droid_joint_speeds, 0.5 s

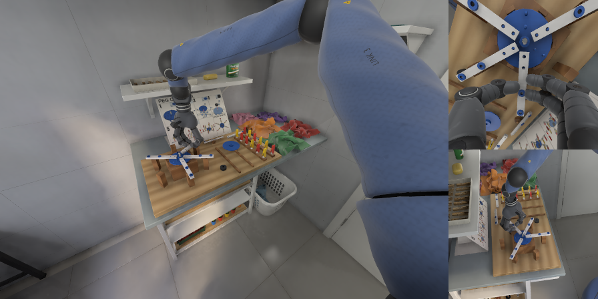R joints 123 12 -117 95 -69 30 120, 767 43 112, 0 -1 -100, 63 78 -1, 9, tips 0 -17 159, 15 14 160, -15 14 160. Torso joints 483. Base. Head -10 35. Camera 143 -18 515, 80 -14 -58, -17 -99 0

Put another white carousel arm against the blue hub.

[0.00, -0.01, 0.00, 0.00, 0.00, 0.00, -0.01, 1.00, 0.000, 0.000, 0.000, 0.000, 0.000, 0.000, 0.000, 0.000, 0.000, 0.000, 0.000, 0.000, 0.000, 0.00, 0.00]
